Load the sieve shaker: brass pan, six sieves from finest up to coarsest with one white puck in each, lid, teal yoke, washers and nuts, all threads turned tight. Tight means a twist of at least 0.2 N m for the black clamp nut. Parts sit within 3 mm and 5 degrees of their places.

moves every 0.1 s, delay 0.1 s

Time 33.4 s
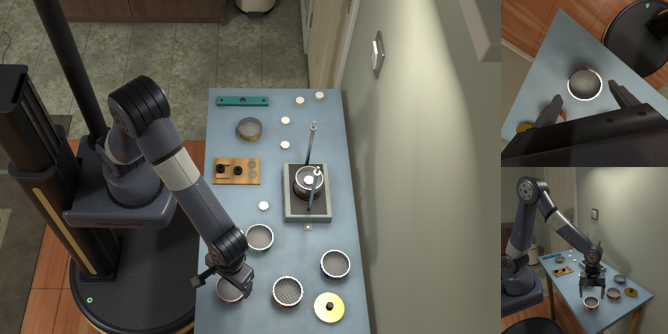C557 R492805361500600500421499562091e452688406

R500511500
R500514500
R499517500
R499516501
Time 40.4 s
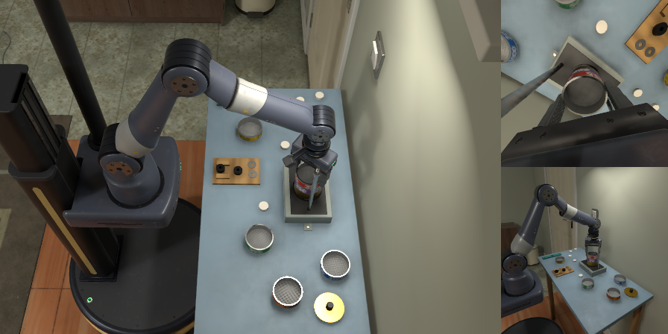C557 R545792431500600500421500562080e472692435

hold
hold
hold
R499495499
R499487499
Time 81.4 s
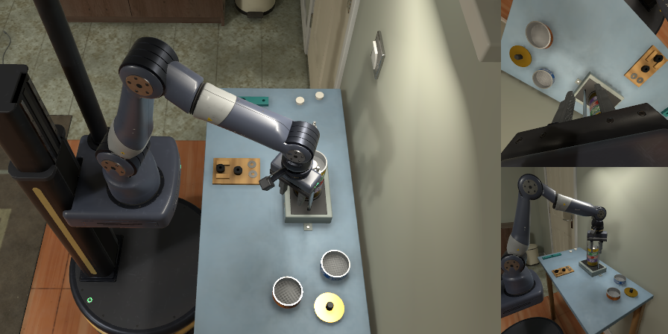C557 R534773400500600501421499562040e462687424

R536524467
R537524467
R536524467
R533526470
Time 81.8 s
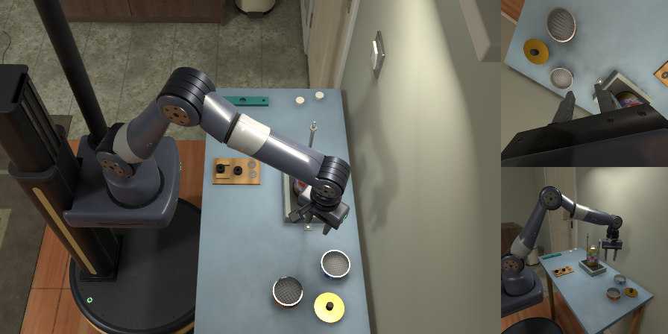C557 R550784385499600501421499562040e479700414

R527526476
R517523486
R507519494
R501510499
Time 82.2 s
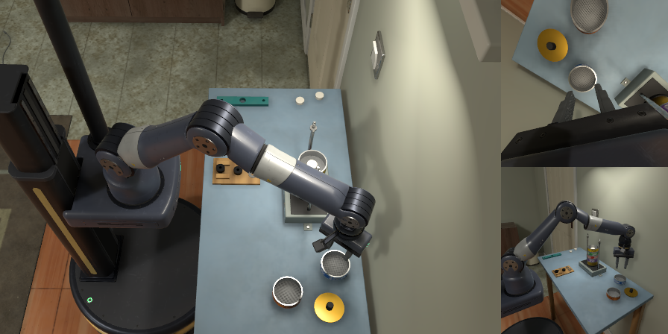C557 R560795376500600501421499562040e488710409

hold
hold
hold
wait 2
R499499501
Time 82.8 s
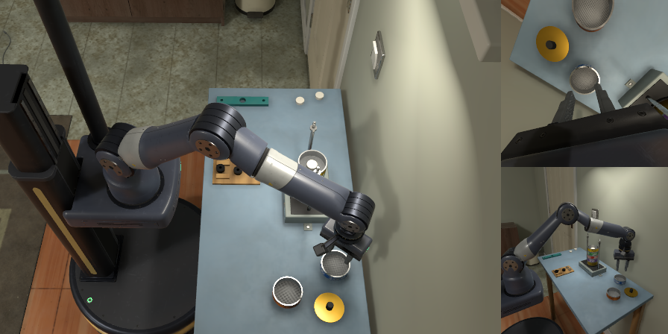C557 R560797376500600500421500562040e488710409

hold
hold
hold
R499503500500500500540
R499507500500500500540
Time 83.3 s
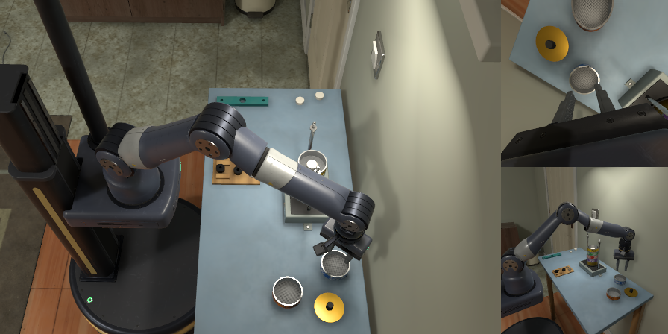C557 R560797376500600500421500562041e488710409

R499509500500500500540
R500509500500500500540
R500510500
R499510500
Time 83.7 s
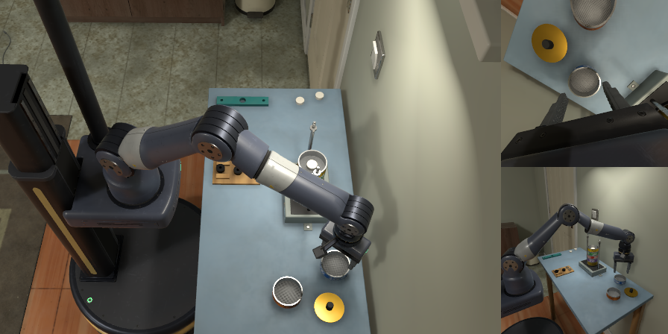C557 R560802376500600500421500562078e489712409

R498510500
R499510500
R499511501
R499511501
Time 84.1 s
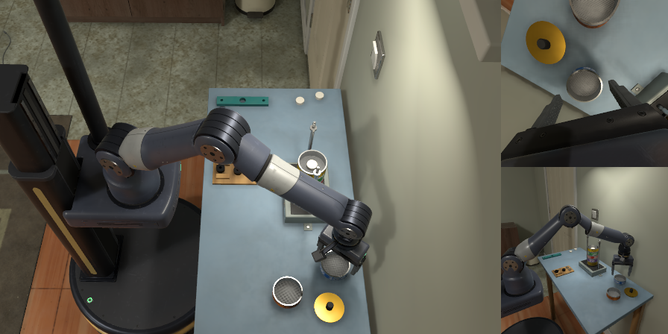C557 R560807376500600500421499562091e490714408

R500513500
R499517500
R499516500
R499511500
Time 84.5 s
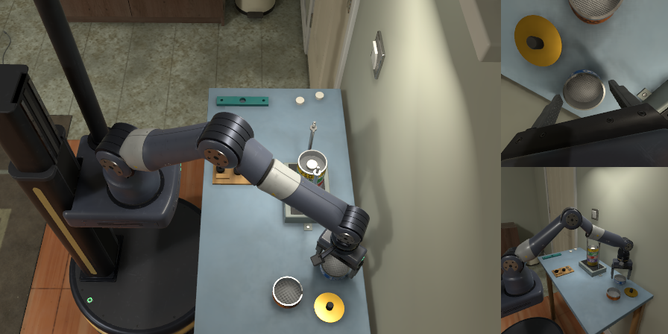C557 R560814376500600500421499562091e492717407

R499506500
hold
hold
hold
R499499500500500499476
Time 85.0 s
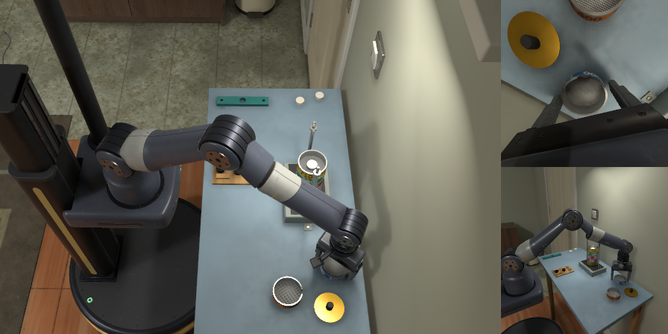C557 R560816376500600500421500562091e493717407

hold
hold
hold
hold
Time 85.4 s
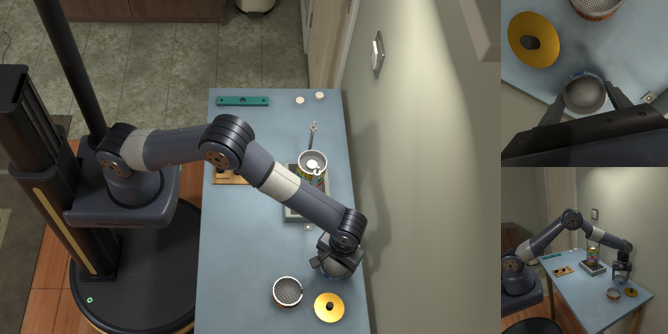C557 R560816376500600500421500562075e492717407

hold
R499495501
R498487501
R493476505
R486464512
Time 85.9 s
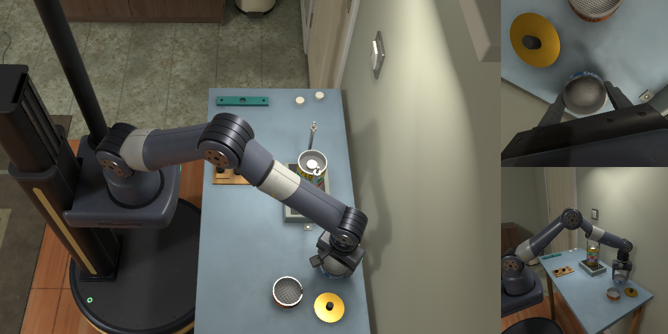C557 R559812377500600500421500562075e490714408

R480458519
R475458522500500501500
R474459523
R473459524
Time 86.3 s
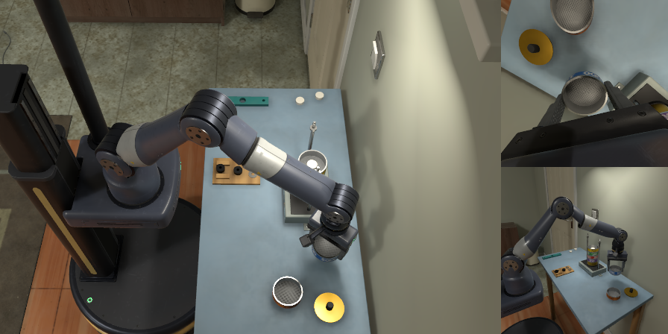C557 R550795385500600500421500562075e478699416

R473459524
R473458524
R473459523
R473459524
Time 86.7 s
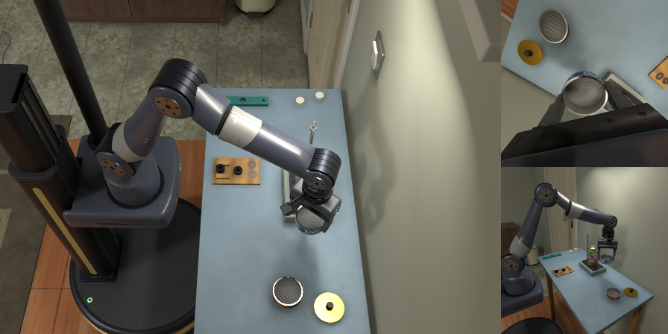C557 R539777395500600500421500562075e462687424

R474460524
R474459524
R474458524
R475459524
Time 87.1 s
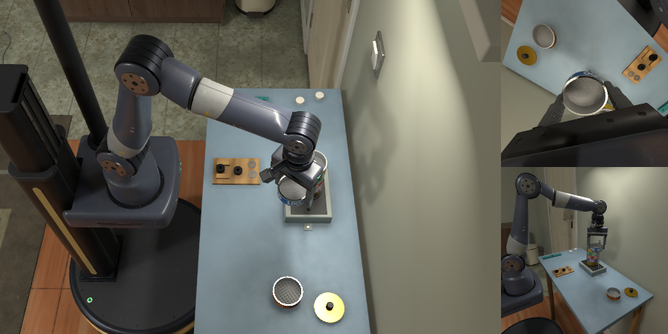C557 R527759406500600500421500562075e447681431

R483460527
R497465530
R515474530
R532485528
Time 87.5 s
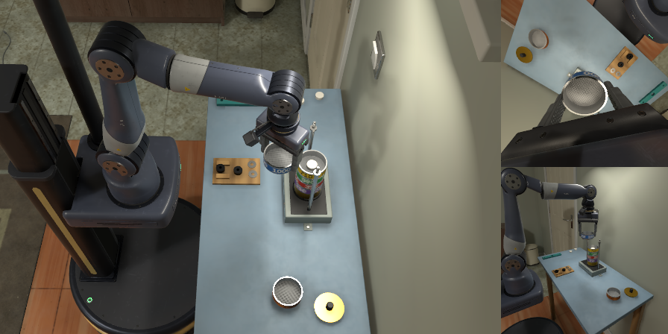C557 R522743418500600500421500562075e442679435

R542498526
R544509524
R536522518
R523537511
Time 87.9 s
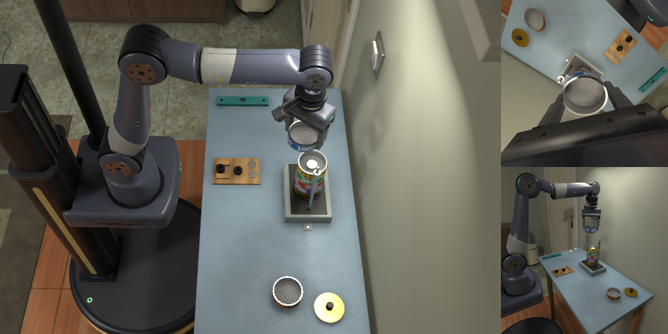C557 R540744429499600500421499562075e458684436

R512546505
R504548501
R500540500
R499527499
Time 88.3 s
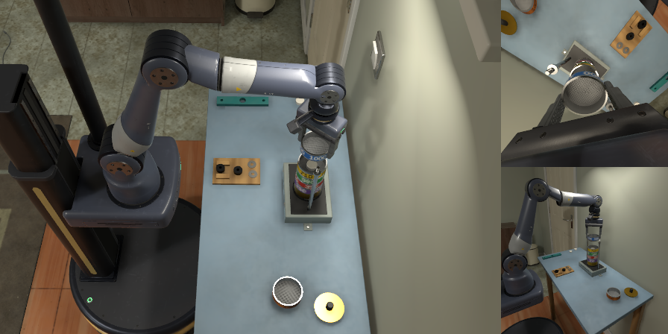C557 R545763431499600500421500562075e464687436

R499513499
R499505499
hold
hold
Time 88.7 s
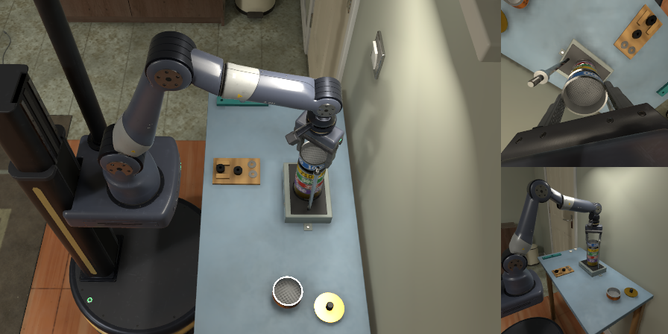C557 R545769431500600500421500562075e465687436

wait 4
R499499499
hold
hold
hold
R499500500
R499501499
R499502499
R499504499
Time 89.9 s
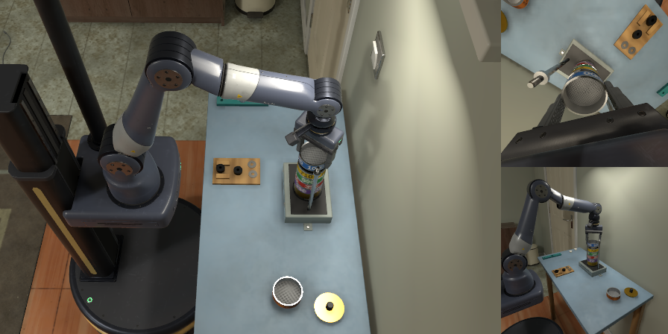C557 R545769431500600500421500562075e465687436

R499504500
R499504500
R499504500
R499504500
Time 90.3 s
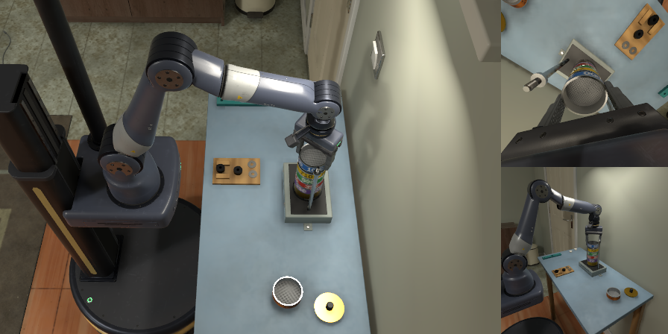C557 R545771431500600500421500562075e465688436

R499503499
hold
hold
R499500500500500500515
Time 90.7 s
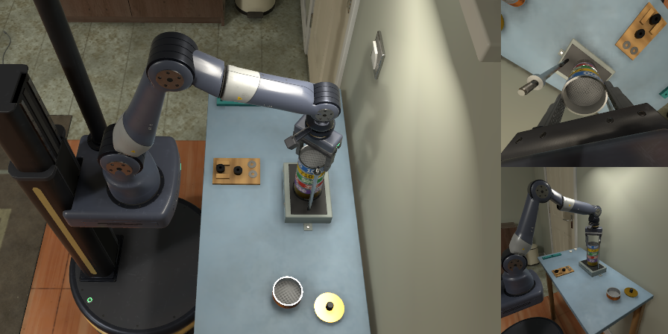C557 R545772431500600500421500562075e465688436

hold
hold
hold
hold
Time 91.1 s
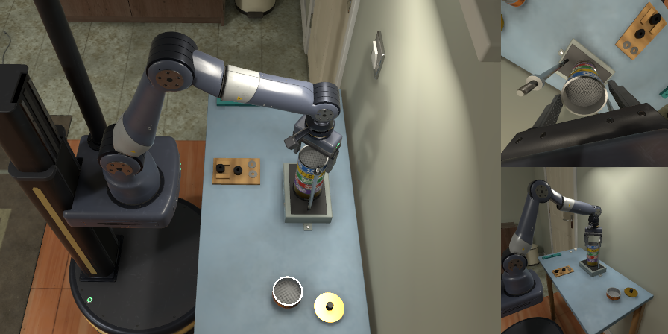C557 R545773431500600500421500562090e465688436

hold
R500495499
R500488499
R499479502
R499469508
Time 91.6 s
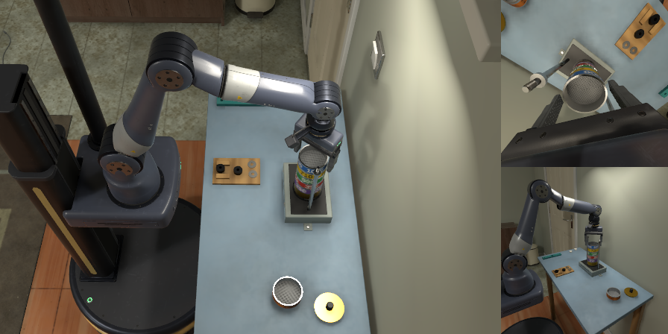C557 R545769431500600500421500562090e464687436

R499471518
R500485529
R500501539
R500512544
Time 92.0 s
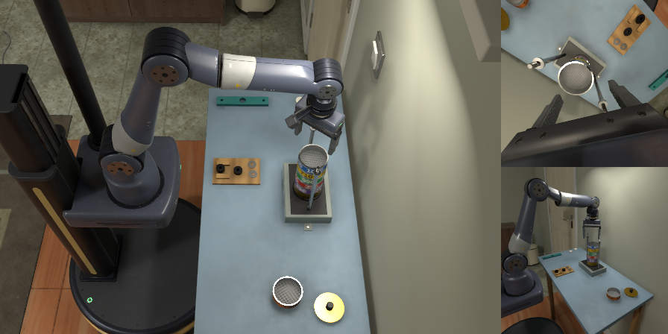C557 R545760441500600500421500562090e463686440

R500518545
R500520547
R500520547
R500520547
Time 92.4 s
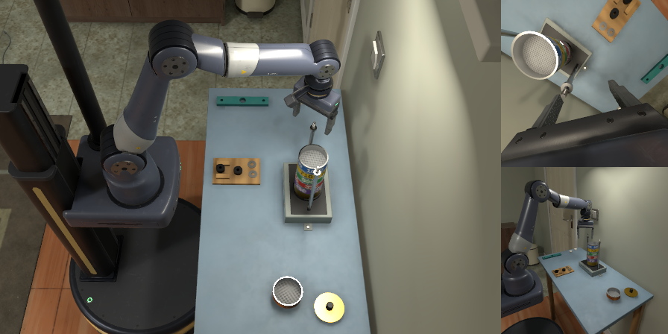C557 R546768461500600500421500562090e466689447

R500519546
R500519546
R500520547
R499520547
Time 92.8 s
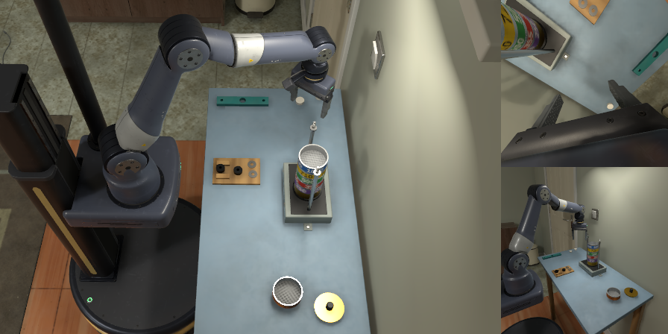C557 R546777482500600499421500562090e472693457

R500519545
R500520546
R500521544
R500524543
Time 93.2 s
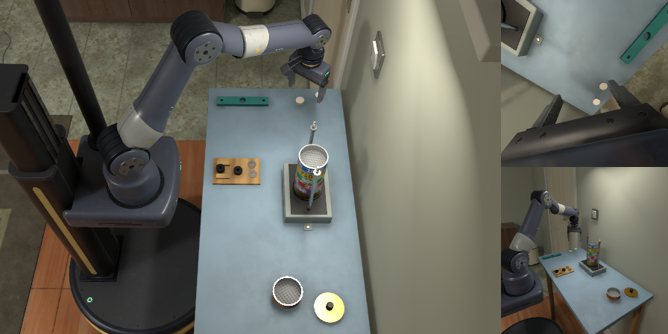C557 R547786503500600499421500562090e477701468

R499530537
R499537526
R500534514
R499525505
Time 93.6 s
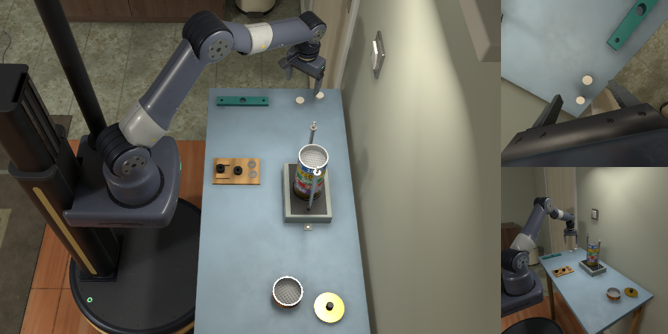C557 R547801517500600499421500562090e482710476

R499513500
R499505499
hold
hold
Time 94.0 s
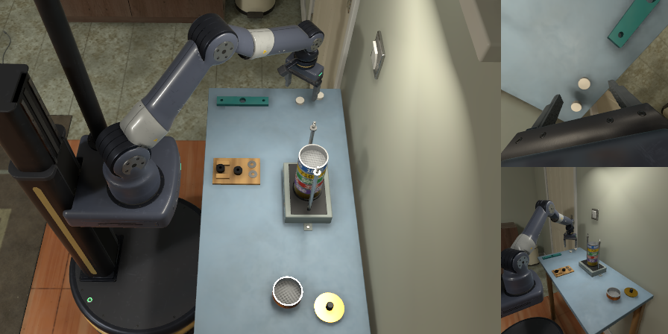C557 R547807518500600500421500562090e483712477

hold
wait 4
R500504499500500500460
R500511498500500500460
R500520498500500500460
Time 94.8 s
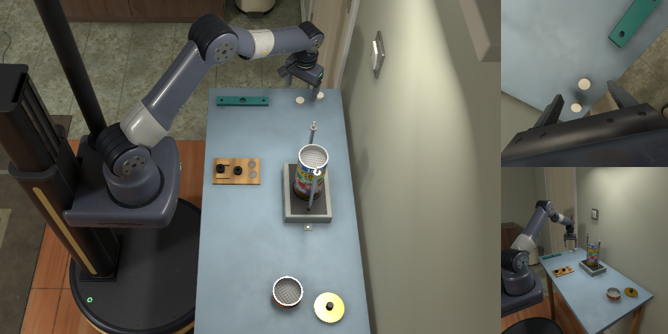C557 R547809518500600500421500562077e484713477

R499524499500500500460
R499520500500500500460
R499511499500500500460
R499504499
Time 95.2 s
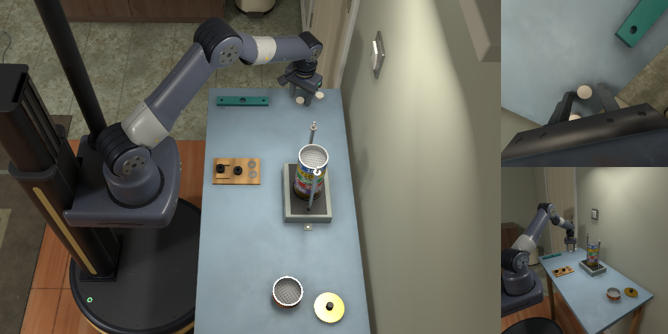C557 R547818518500600500421500562041e486716479

hold
hold
hold
R499491499
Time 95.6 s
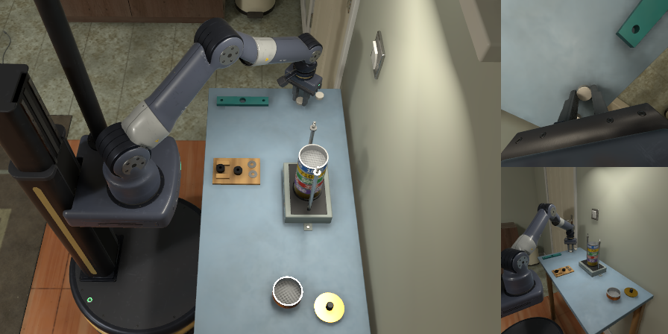C557 R547818518500600500421500562026e486716479

R499480498500500500492
R498466495
R497456491
R494452483
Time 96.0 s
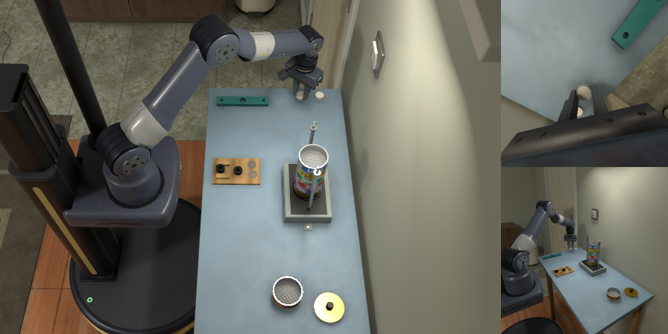C557 R546805516500600500421500562026e482710476

R491454475
R489459466
R487467459
R485474455
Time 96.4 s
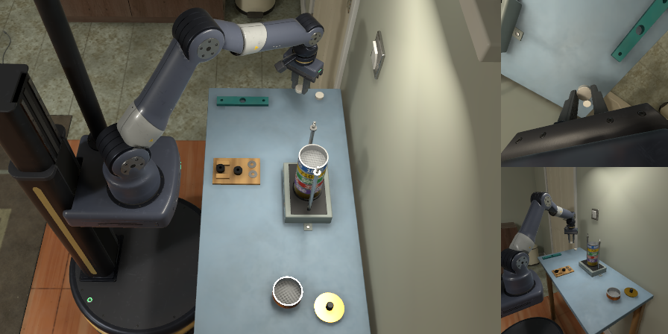C557 R542787502500600500421500562026e473697465

R484478453
R484480453
R484480452
R484480450
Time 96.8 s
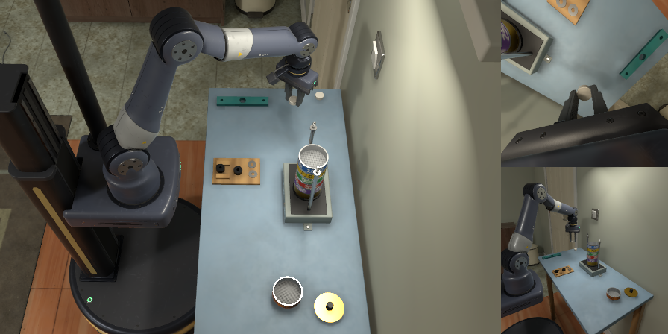C557 R535778481500600500421500562026e462688453

R484481452
R484480451
R484480451
R485481452
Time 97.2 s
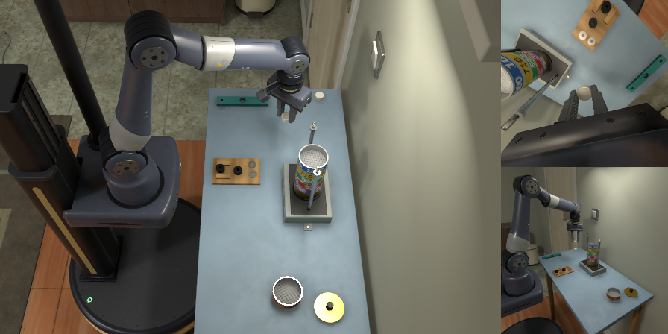C557 R528770460500600500421500562026e451682444

R486481452
R494482453
R505485457
R523490465
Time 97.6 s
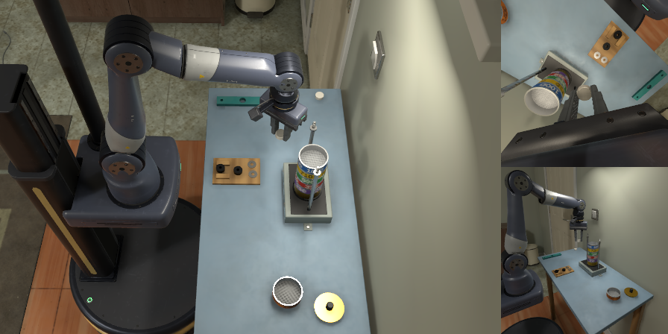C557 R525762440500600500421500562026e445680438

R538495475
R543501482
R537507488500500499500
R524517494
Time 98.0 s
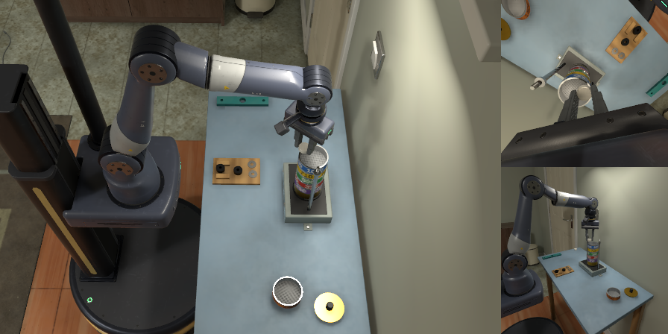C557 R542762432499600500421500562026e460685436

R511526497
R503523499
R500514500
R499506500
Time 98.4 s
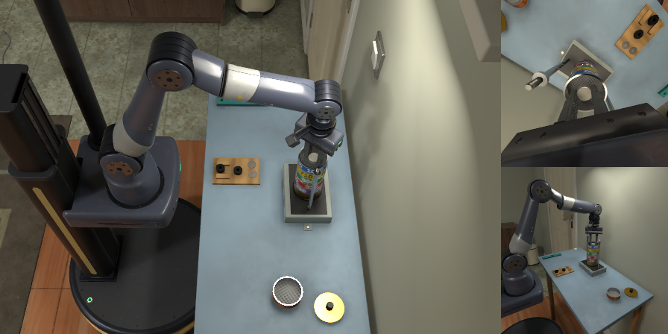C557 R545771431500600500421500562026e465688436

hold
hold
hold
R499500500500500500514
hold
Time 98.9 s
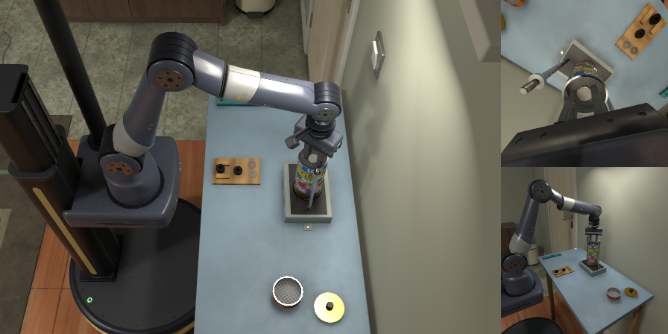C557 R545772431500600500421500562029e465688436

hold
hold
R499495499
R499488499
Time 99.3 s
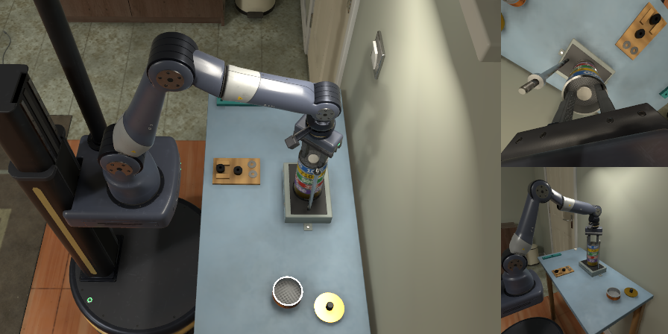C557 R545772431500600500421500562040e465688436

R498476500
R496464500
R487463500
R473473500
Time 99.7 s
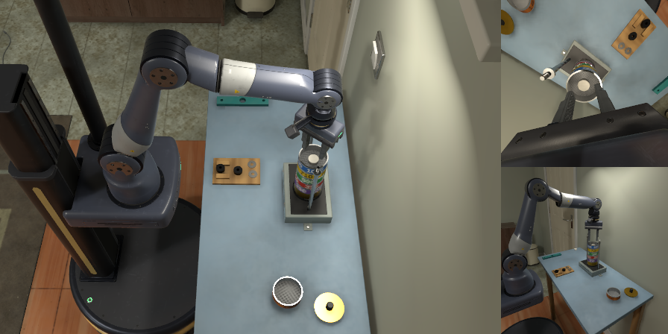C557 R543759431500600500421500562040e460685436

R464486496
R463499489
R471509478
R485516465
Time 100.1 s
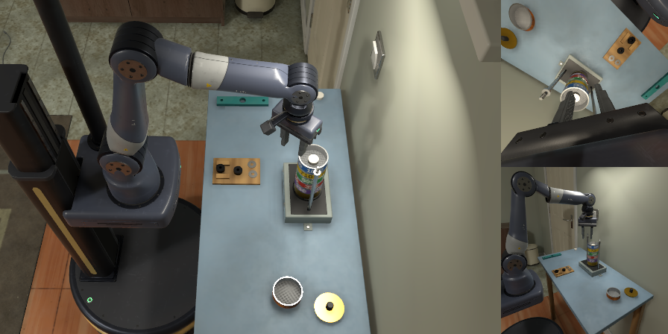C557 R528757426501600500421500562040e446680435

R495521457
R499522454
R500522453
R500523452
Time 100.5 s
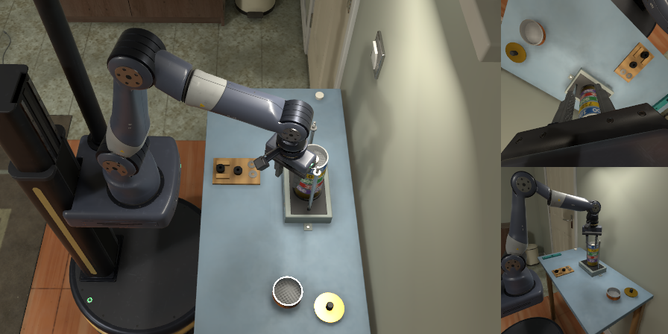C557 R527767406500600501421500562040e451682430

R500522454
R500522453
R501522453
R501523452
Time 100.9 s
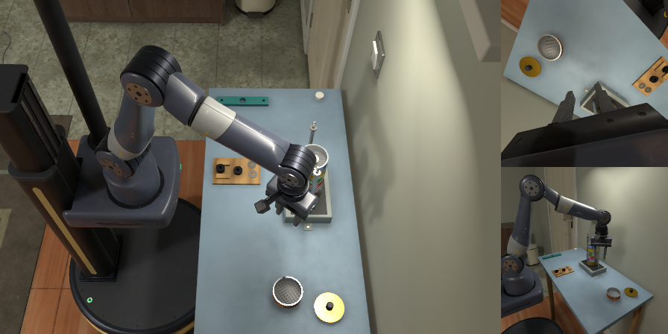C557 R527777386500600501421499562040e458686421

R500523453
R500522453
R500523457
R500526461
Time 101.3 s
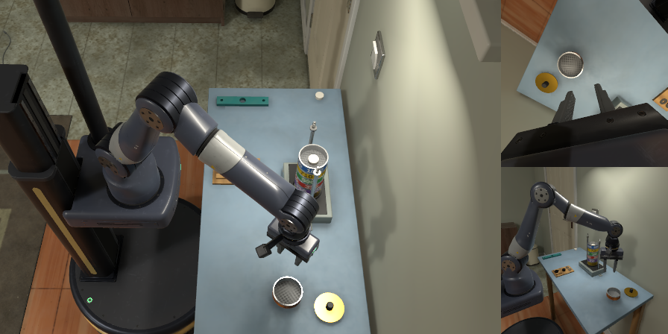C557 R528787365500600501421500562040e465693409

R500525473
R500521487
R499513496
R499505500
